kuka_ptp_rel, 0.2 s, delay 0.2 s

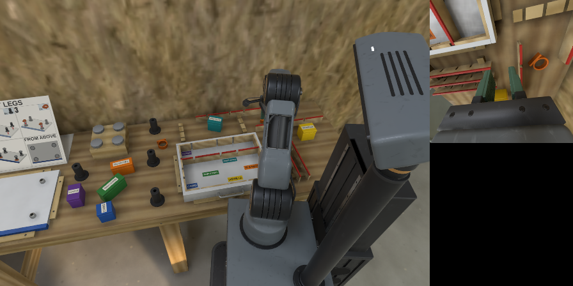R joints 95 37 90 1 53 -110, 17 -506 118, 1 0 -100, 25 -97 0, 28. Torso joints 491. Base. Camera 192 444 957, 4 -69 -73, -100 -5 -1

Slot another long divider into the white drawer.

PTP_REL {A1 2.53, A2 6.45, A3 -10.07, A4 0.01, A5 3.61, A6 -2.53}
